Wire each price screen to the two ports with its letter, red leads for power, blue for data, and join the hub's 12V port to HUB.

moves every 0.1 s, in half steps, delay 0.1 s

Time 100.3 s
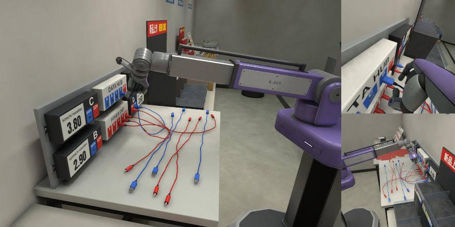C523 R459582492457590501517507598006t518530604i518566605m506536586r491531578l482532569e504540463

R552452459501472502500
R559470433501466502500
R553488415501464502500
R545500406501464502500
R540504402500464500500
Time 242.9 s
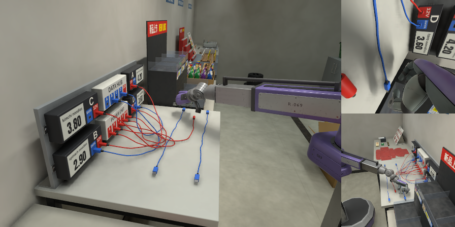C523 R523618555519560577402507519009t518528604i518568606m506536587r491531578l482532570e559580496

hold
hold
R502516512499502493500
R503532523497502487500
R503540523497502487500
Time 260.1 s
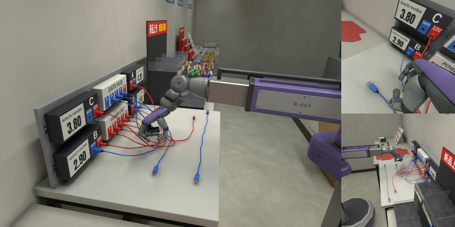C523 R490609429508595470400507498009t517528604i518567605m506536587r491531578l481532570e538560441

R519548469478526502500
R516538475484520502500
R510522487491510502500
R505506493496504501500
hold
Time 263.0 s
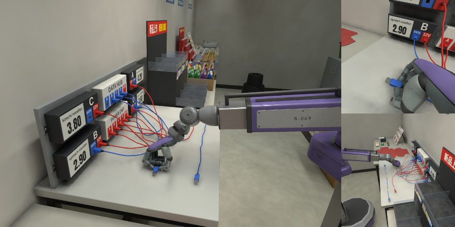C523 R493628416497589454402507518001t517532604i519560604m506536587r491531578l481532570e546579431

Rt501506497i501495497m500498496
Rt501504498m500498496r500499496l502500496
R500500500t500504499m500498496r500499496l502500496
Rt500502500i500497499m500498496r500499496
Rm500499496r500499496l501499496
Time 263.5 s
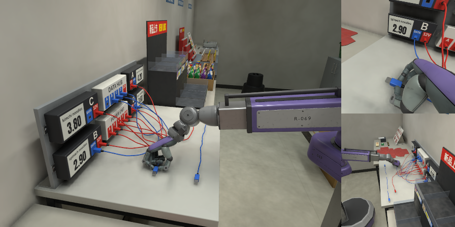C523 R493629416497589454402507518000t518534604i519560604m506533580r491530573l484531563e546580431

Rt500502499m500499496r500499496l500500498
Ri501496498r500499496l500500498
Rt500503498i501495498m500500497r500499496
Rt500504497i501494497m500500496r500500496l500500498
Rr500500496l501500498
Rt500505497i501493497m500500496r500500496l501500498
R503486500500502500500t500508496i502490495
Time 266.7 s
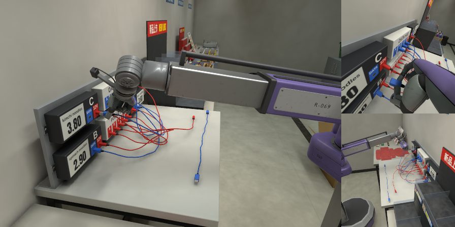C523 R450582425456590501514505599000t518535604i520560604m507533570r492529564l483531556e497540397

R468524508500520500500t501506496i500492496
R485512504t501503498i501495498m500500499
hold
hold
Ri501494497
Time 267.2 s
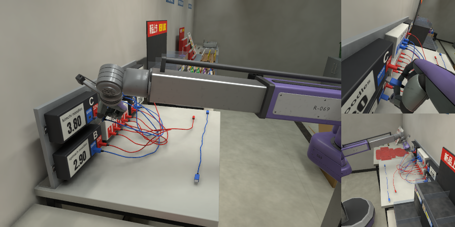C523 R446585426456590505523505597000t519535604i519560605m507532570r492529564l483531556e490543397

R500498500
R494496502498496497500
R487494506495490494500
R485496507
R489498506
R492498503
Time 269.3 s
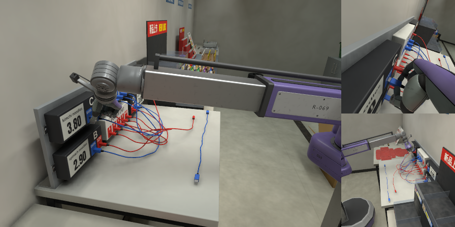C523 R442585427458591502519507598000t518533604i518562605m507532570r492529564l483531556e486542399

Rt500497500r500500499
R503498500t500499500
Rm500501507r500500503l500500502
Rm500501511r499501507l500500509
Rm500502512r499501506l500500507
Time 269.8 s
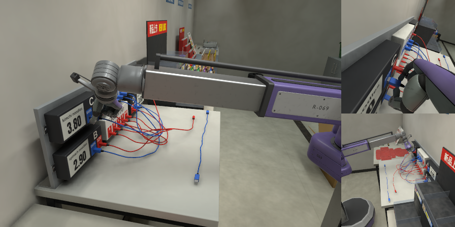C523 R442585427458591502519507598003t518530604i518565605m507533573r493529566l483531557e486542399

Rm500503510l499501509
Rm500503507r500500505
R504496502m500501503r500500505
Rm500501502
Rr500501502l500501502
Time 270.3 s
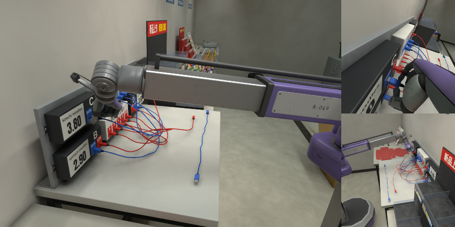C523 R442585427458591502519507598005t518531604i518565605m507536585r492530575l482531567e486541399

Rr499502502l500501503
Rm499500501
R503498500
R513500500
R520502499t500502500i500498500
R518502501t500505500i500495499l501500501
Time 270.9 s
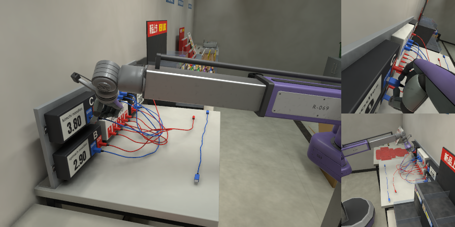C523 R443585427458591502519507598005t518531604i518565605m506536587r491532578l481532570e488542399

R510500500
Ri500495499
Ri501496499
Rt500501500i501496499
Rt500502500i501496499
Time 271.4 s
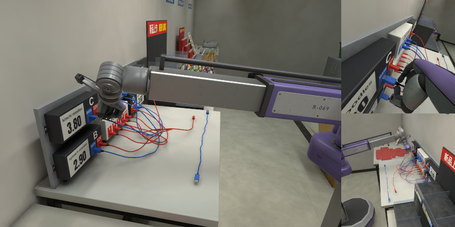C523 R445585426458591502519507598000t518536604i519558604m506536586r491532579l482532570e489542399

Rt499503500i500496499
Rt499504500i500496499
Rt500503500i499500500
R501498502t501503497i501497498m500500499r500499498l500500499
R500498500t501503497i501496497m501499497r501499496l501500498
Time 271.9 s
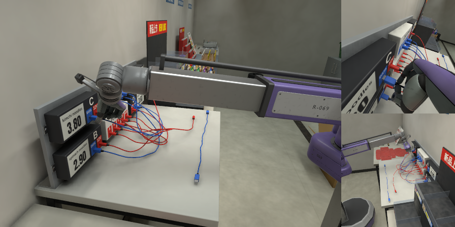C523 R445585427458591502519507598000t517539605i519556603m506536586r491532578l482532570e489542399

R496498501m501499496l501499497
R491498502r500499496
R487500503m500499497r500499497l501500498
R484500502r500499497
R482500504t501503499l501500499
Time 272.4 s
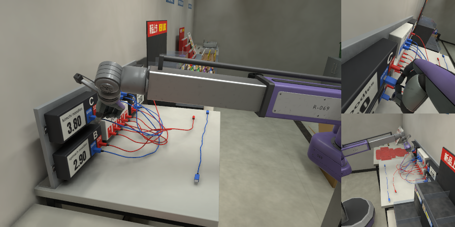C523 R444585427458591502519507598000t517539603i520555602m507535582r492530574l482531566e487542399

R481502505
R482502504
hold
R482504504
hold
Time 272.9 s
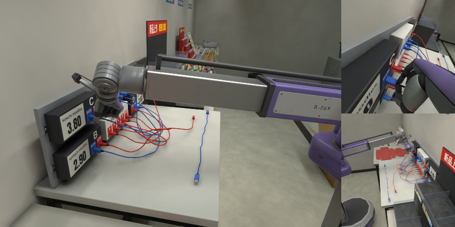C523 R443585427458591502519507598000t517539603i520555602m507534581r492530573l483531565e486542399

hold
R494502502
R503500500
R510498500t501500500i500500501m500500501r499500500l500500502
R512496498t500495501i499506502m500501503r500501503
R510496500t499492502i498510503l500501504
Rt499491502i498510502m500501503r500501503l500501502
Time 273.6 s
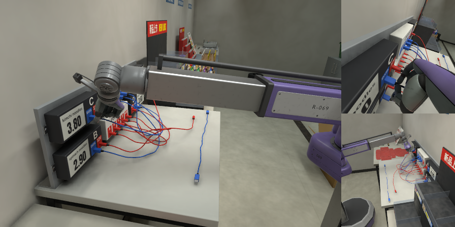C523 R444585427458591502519507598000t518537604i519557603m507535583r492530575l482531567e488542399

Rt500495501m500501503r500501502l500501502
R506492501499498498500t501500499i500501500l500501502
R516468498499494496500t501498499i500502501
R534444498498488491500t500498499
R558446515498480484500l500500501
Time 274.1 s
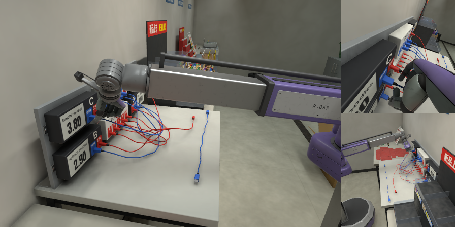C523 R446581426460592500516507598006t518530604i518566605m507536586r492532578l482532570e491536399

R575462540498472478500
R582484565500470474500
R579496577500468474500
R576502586500468474500
R575502588503468475500
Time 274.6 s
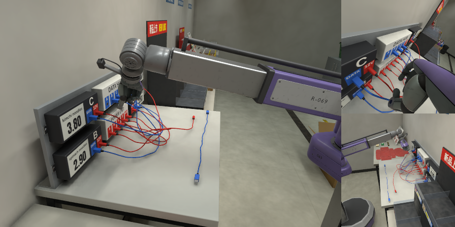C523 R463575437478597492495507600008t518528604i518567606m507536586r492532578l482532570e504531412

R575504588506468475500
R577508587506468475500
R577512587507468474500
R576516586509468475500
R574520584511468476500
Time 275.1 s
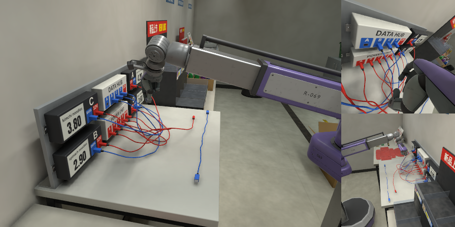C523 R485578461504600494466507594008t517528604i518567606m507536586r492532578l482532570e521532436

R574522584511468476500
R573526585513470477500
R571528584514470479500
R573532582517468479500
R573532580517468479500
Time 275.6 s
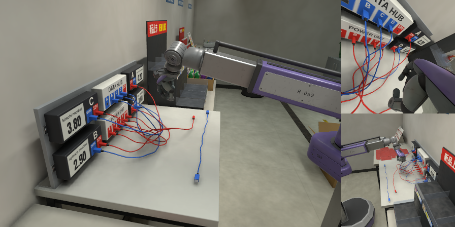C523 R504585483524597508443507582008t517528604i518567606m507536586r492532578l482532570e536539451

R571532579518468481500
R571534579516468482500
R572534581519468482500
R572532581520468484500
R571532579522468485500
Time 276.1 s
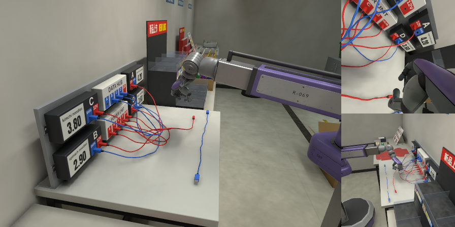C523 R523593504534589531423507564008t517528604i518567606m507536586r492532578l482532570e553549463

R573534580522468485500
R573534580523470487500
R573534580524468489500
R571536579524468489500
R573540580525468490500
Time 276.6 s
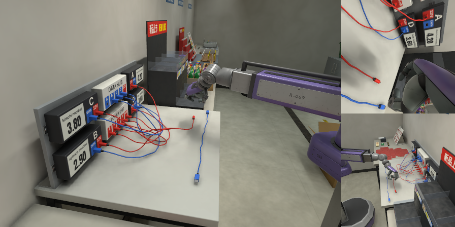C523 R541602526531577556409507541008t517528604i518567606m507536586r492532578l482532570e573561474

R568550576524468491500
R563558570523470494500
R552562556522474495500
R539554540516480498500
R523534523509488498500
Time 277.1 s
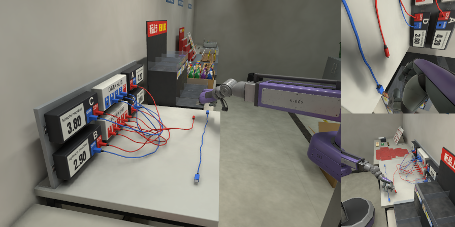C523 R555615544519562576402507518008t517528604i518567606m507536586r492532578l482532570e590577484

hold
hold
hold
hold
R499498498
R496500498
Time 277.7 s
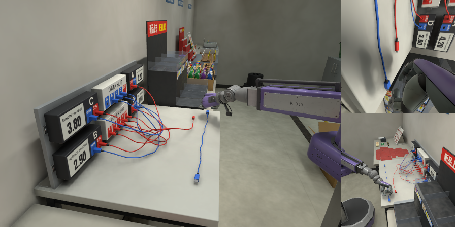C523 R557618546516560578401507515008t517528604i518567606m507536586r492532578l482532570e592578485

R495500497
hold
hold
hold
R504516515
R505534529
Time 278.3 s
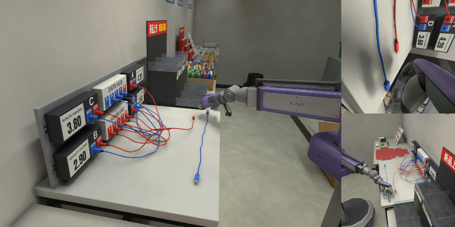C523 R557618546516560578401507515008t517528604i518567606m507536586r492532578l482532570e591579486

R505544529502498499500
R502538519
R502522509
hold
hold
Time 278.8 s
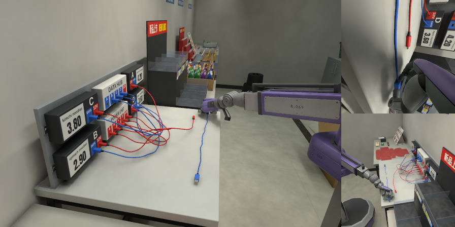C523 R557626551516559579401507514008t517528604i518567605m507536586r492532578l482532570e591586490

R500500500t500502500i500498499
Rt500505500i500495499
R500502500
Ri501495499
Rt500502500i501495499
hold
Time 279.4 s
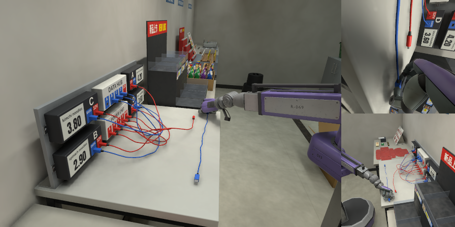C523 R557627551516560579401507515001t517533604i518562605m507536586r492532578l482532570e591586490

Ri500499500
Rt500500499i500498499r500499499l501500500
Rt501503498i501496498m500499496r500499496l501499497
Rt501505497i501494497m500498496l502499496
Rm500498496r500499496
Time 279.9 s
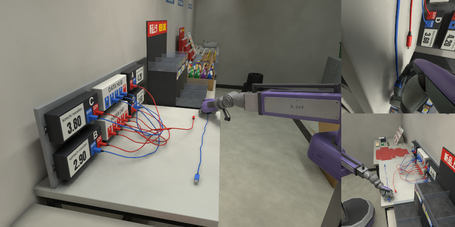C523 R557627551516560579401507515000t518533604i519561604m507536586r492531577l482532570e591586490

Rt500506498i501493497m500498496r500499496l502500496
Rm500498496r500499496l501499496
Rm500499496r500499496
Rm500499496r500499496l501499496
Rm500499496r500499496l501500496
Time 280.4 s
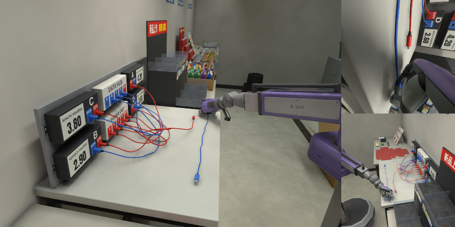C523 R557627551516560579401507515000t518535604i519560604m507533578r492529571l483530562e591586490

Rm500499496r500499496
Rm500499496r500499496
Rm500500496r500500496l500501498
hold
R499486498500498500500t501508495i502490495m500501498
R499458498500494500500t501510494i502489493m500501498r499500497
R493432498500486500500t501508495i502490494
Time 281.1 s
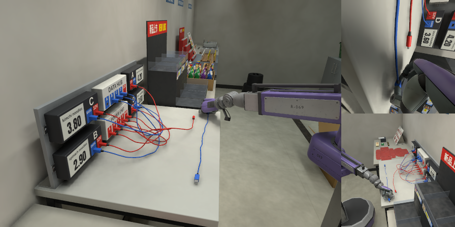C523 R557625551515560579401507514000t518535604i519560604m507532572r492529565l483531557e592583490

R483420495498476501500t500505497i501494497m500500498l501500500
R471418492498470501500t500504497
R461420490498464501500t500506497i501493497
R456424489498462501500t501507496i502492496
R456426489498460501500t501508495i502491494
